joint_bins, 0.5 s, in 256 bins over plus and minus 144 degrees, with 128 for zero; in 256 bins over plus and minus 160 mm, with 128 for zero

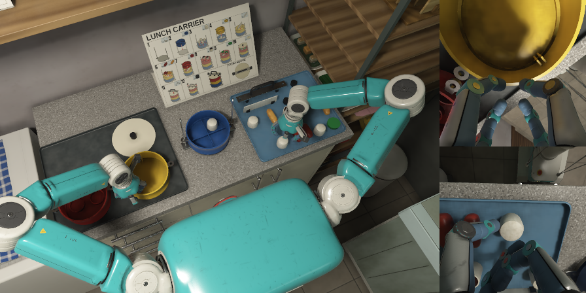R joints 110 83 -118 128 105 -61 6, 344 -315 70, -6 6 -100, 68 74 1, 49, tips 0 -31 123, -17 0 79, 0 31 123, 11 0 102. L joints 121 72 -125 133 -78 55 -19, 339 262 83, 1 -1 -100, 3 -100 1, 28, tips 0 21 123, 21 0 122, 0 -21 123, -20 0 123. Torso joints 466. Base. Camera -93 126 1156, 40 -17 -90, -38 -93 0

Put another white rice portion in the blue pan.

128 127 126 128 127 130 128 100 128 128 128 128 128 128 128 128 128 128 128 128 128 128 128 128 128 128 128 57 128 128 128 128 128 128 128 128 128 128 128 128 129 128 128 128
